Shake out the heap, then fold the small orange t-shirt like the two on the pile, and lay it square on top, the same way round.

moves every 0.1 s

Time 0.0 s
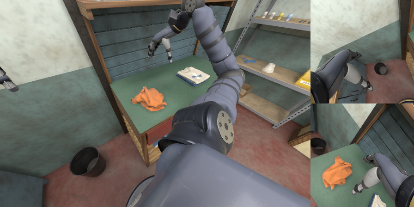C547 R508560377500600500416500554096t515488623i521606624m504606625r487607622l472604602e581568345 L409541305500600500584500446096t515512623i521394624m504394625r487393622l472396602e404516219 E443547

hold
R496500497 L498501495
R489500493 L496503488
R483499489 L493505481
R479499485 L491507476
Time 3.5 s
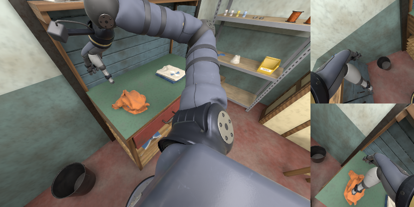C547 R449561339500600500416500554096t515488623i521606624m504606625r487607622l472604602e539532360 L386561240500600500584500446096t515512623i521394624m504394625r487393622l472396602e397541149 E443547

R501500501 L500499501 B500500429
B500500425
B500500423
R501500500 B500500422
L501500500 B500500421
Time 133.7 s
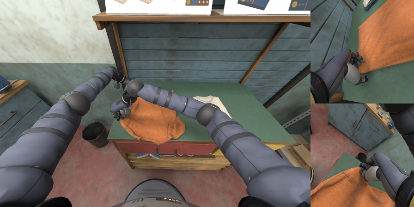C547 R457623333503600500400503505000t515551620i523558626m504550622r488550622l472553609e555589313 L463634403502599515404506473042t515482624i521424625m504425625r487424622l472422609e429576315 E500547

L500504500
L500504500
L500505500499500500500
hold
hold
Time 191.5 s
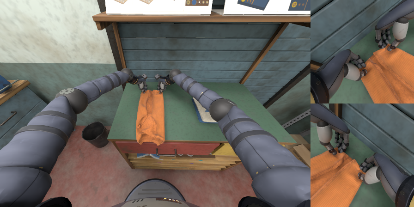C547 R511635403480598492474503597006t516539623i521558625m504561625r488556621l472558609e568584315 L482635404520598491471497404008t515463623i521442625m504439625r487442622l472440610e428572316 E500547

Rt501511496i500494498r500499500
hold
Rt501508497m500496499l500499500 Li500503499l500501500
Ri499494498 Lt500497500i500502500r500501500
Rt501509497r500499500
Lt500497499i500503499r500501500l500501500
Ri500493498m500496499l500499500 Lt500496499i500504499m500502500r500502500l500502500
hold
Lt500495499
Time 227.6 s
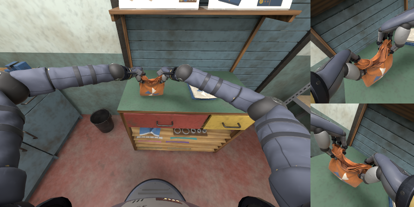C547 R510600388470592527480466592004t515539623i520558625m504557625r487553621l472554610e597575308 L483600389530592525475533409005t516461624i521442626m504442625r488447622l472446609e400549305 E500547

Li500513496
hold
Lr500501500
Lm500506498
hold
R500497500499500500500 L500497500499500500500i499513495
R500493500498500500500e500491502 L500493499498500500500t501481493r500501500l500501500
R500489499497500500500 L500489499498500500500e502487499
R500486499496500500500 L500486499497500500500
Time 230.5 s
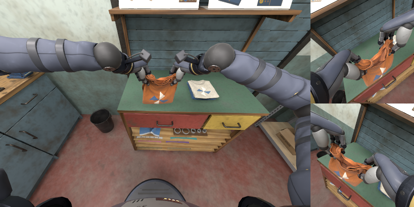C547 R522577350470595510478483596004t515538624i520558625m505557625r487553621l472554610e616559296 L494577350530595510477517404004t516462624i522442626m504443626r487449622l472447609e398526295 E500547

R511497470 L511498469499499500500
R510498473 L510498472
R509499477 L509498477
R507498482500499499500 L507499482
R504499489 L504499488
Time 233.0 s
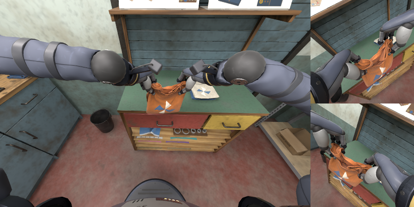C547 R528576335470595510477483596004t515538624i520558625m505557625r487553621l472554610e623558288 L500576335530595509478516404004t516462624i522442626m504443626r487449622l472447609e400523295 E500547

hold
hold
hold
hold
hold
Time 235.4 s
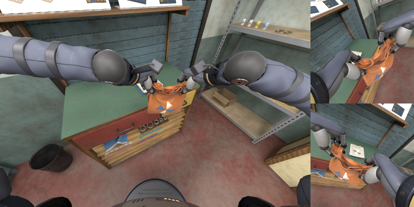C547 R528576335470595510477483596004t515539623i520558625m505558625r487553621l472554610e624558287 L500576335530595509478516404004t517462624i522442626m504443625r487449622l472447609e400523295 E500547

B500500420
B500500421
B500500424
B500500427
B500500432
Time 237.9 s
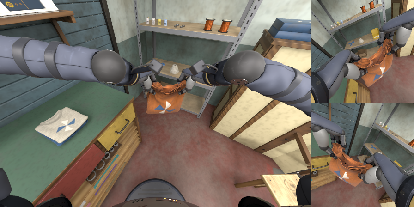C547 R528576335470595510477483596004t514539623i520558625m505558625r487553621l472554610e623558288 L500576335530595509478517404004t518462624i522442626m504444625r487449621l472447609e400523295 E500547

B560500500
B555500500
B548500500
B540500500
B531500500
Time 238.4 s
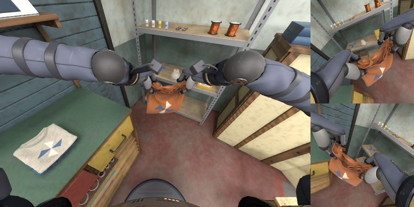C547 R528576335470595509477483596004t514539623i520558625m505558625r487553621l472554610e623558287 L500576335530595509478516404004t518462624i522442626m504444625r487449621l472447609e400523294 E500547

B520500500
B509500500
B502500503
B500500509
B500500518
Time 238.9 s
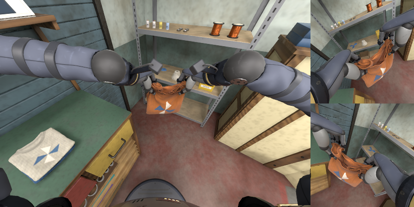C547 R528576335470595510477483596004t514539623i520558625m505558625r487553621l472554610e623558288 L500576335530595509478517404004t518462624i522442626m504444625r487449621l472447609e400523296 E500547

B500500528
L498501501 B500500537
B500500544
R498499499 B500500550
B499500557
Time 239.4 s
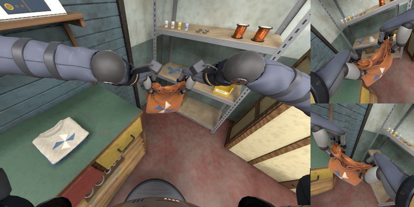C547 R527576335470595510477483596004t514539623i520558625m505558625r487553621l472554610e623558288 L500576335530595509478517404004t518462624i522442626m504444625r487449621l472447609e400523295 E500547

L499500500 B499500563
B500500568
B501500572
L499499500 B500500576
B500500579
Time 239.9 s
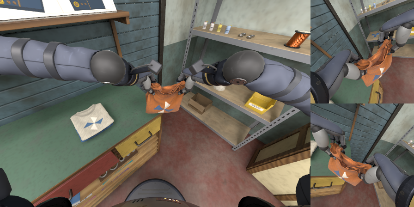C547 R527576335470595510477483596004t515539623i520558625m505558625r487553621l472554610e623558288 L500576335530595509478516404004t517462624i522442626m504444625r487449621l472447609e400523295 E500547

B500500580
B500500580
L500500500500499500500 B500500580
B500500579
Lm500506497 B500500577
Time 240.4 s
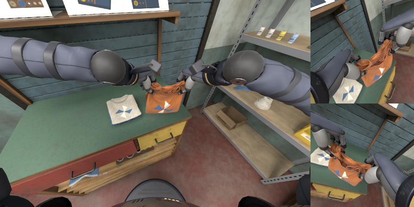C547 R527576335470595510477483596004t515539624i520558625m505558625r487552621l472554610e623558288 L500576335530595510479516404004t517462624i522442626m504443626r487449621l472447609e400523295 E500547

B500500573
B500500569
B500500564
B500500558
B500500551
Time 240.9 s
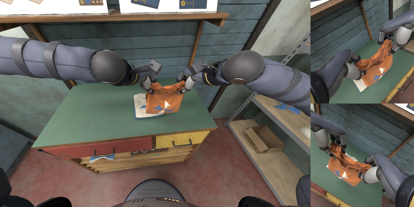C547 R527576335470595510477483596004t516539624i520558625m505558625r487552621l472554610e623558288 L500576335530595510479517404004t516462624i522442626m504443625r487449621l472447609e400523295 E500547

B500500544
B500500537
L501500500 B500500529
B500500520
R502500500 B500500511
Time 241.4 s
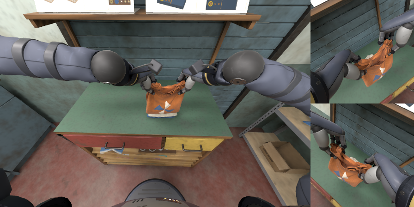C547 R527576335470595510477483596004t516539624i520558625m505558625r487552621l472554610e623558288 L500576335530595510479517404004t516462624i522442626m504443625r487449621l472447609e400523295 E500547

L502499499
hold
hold
L499500500
L499500500500501500500
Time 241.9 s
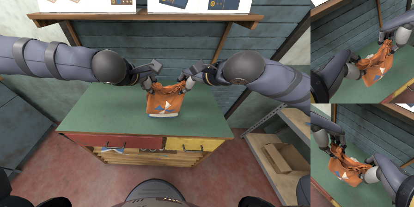C547 R528576335470595510477483596004t516539624i520558625m505558625r487552621l472554610e623558288 L500576335530595510479517404004t516462624i522442626m504443625r487449621l472447609e400523295 E500547

hold
hold
hold
R501502502 L500502502
R501505504 L501504504
R501507506499500500500 L502506507499500500500
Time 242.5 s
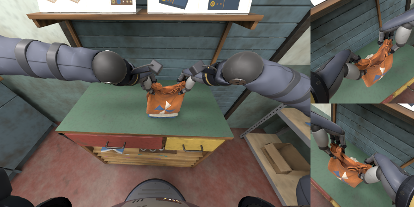C547 R528577336470595510477483596004t516539624i520558625m505558625r487552621l472554610e623559288 L500577336530595509478517404004t516462624i522442626m504443625r487449621l472447609e400523296 E500547

R502509507 L502508508
R502510507499499500500 L502509508499499500500
R502510508498499500500 L502508508499499500500
R502509507 L501508508
R501510506499500500500 L501509507499500500500
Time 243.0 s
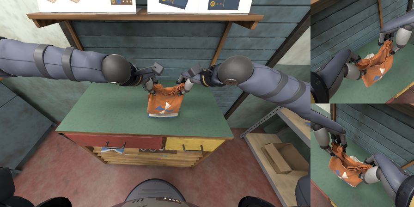C547 R529582340470595507476486596004t516539624i520558625m505558625r487552621l472554610e623562287 L501582340530595507478514403004t516462624i522442626m504443625r487449621l472447609e402526299 E500547

R501510506498500500500 L501509506498500500500
R501509505498500500500 L501509505498500500500
R501509504497500500500 L500508505497500500500
R501510504497500500500 L500508504497500500500
R500509505497500500500 L500509504497500500500
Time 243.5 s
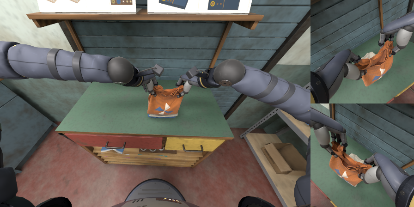C547 R529588343470595502476490597004t516539624i520558625m505558625r487552621l472554610e623564288 L502586343530595503478510403004t516462624i522442626m504443625r487449621l472447609e403529301 E500547

R500509506497500500500 L500509505497500500500e503500502
R501509507496500500500 L500508507496500500500e504501503
R501508507496500500500 L500507508496500500500e503503503
R500507508496500500500 L500507509496499500500
R499507510496500500500 L499507510496499500500
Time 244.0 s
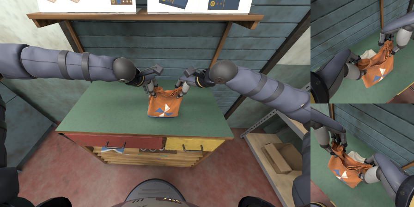C547 R529592347470595495476497597004t516539624i520558625m505557625r487552621l472554610e621566290 L502591347530595496479503402004t516462624i522442626m504443625r487449621l472447609e405531303 E500547

R499507511495500500500 L499507511495500500500
R499507511495500500500 L499507512495500500500
R499507511496500500500 L499507512496500499500
R500507511496500499500 L499507512496500499500
R500507511495500499500 L499508512495500500500
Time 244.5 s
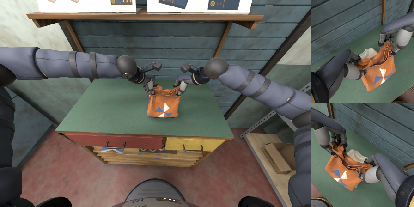C547 R529597353470595487476506597004t516539624i520558625m505557625r487552621l472554610e617567294 L501595353531594488479494402004t516462624i522442626m504443625r487449621l472447609e407534305 E500547

R499508512495501500500 L499508513495500500500
R499509513495500500500 L499510514495500500500
R500509514495500500500 L499510514495500500500
R499509513495500500500e490499509 L499509513495500500500
R499509512495500500500 L499508512495500500500
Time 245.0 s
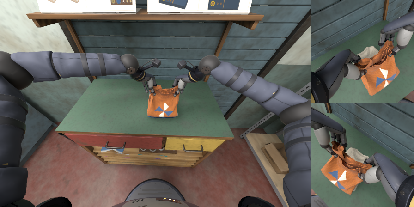C547 R529602359470593477476516596004t516538624i520558625m505557625r487552621l472554610e612568298 L501600360531593478478484404004t516462624i522442626m504443625r487449621l472447609e410539308 E500547

R499506509497500500500 L499507510496500500500
R500505507498500500500 L500505508497500500500
L500503504
hold
hold
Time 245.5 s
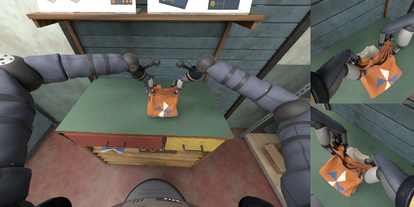C547 R528604362470592473476520595004t516538624i520558625m505557625r487552621l472554610e610568300 L501603364530591473478480405004t516462624i522442626m504443625r487449621l472447609e413542310 E500547

hold
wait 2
R500500500
hold
R500500500499500500500
hold
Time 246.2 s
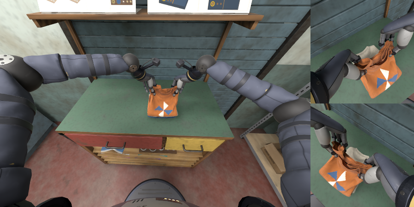C547 R528604363470592473476520595004t516538624i520558625m505557625r487552621l472554610e610568301 L501603364530592474478480405004t516462624i522442626m504443625r487449621l472447609e413542310 E500547

hold
hold
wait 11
R500502503499500500500 L500502503499500500500
R499504507497500500500 L499504507497500500500e506502503
R499507510496500500500 L499507511496500500500
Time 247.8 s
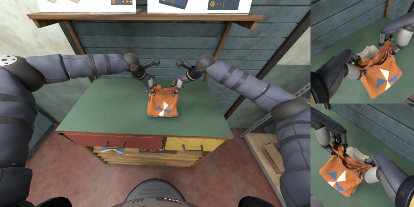C547 R528605364470591471476522594004t516538624i520558625m505557625r487552621l472554610e608569302 L501604365530591472478478405004t516462624i522442626m504443625r487449621l472447609e414542311 E500547

R499508512496500500500 L499508513495500500500
R500509513495500500500 L499509513495500500500
R499509513495500499500 L499509513495500500500
R499508512495500499500 L499509512495499500500
R500507511495501500500 L499508511496499500500
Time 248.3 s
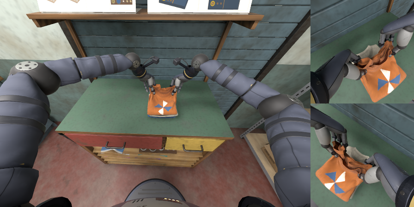C547 R528609370471588462476531592004t516538624i520558625m505557625r487552621l472554610e601570306 L500608372530588463479469408004t516462624i522443626m504443625r487449621l472447609e419548314 E500547

R500507510496501500500 L499508510496500500500
R499507508497500500500 L499507509496500500500
R499506508497500500500 L500506509496500500500
R500506508496500500500 L499507508497500500500
R500506508496500500500 L499507508497500500500
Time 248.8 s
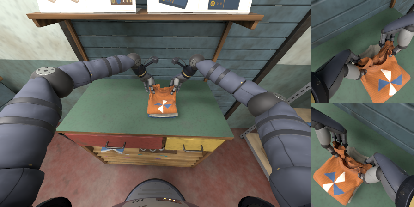C547 R528613375470585456476538589004t516538624i520558625m505557625r487552621l472554610e595571310 L500613377531585457478462410004t516462624i522443626m504444625r487449621l472447609e425553316 E500547

R499506507497500500500 L499506508496500500500
R500505506497500499500 L500506506497500500500
R500504506497500499500 L500505505498500500500
R499503505498500500500 L500504504498500500500
R500503503 L499503503498500500500
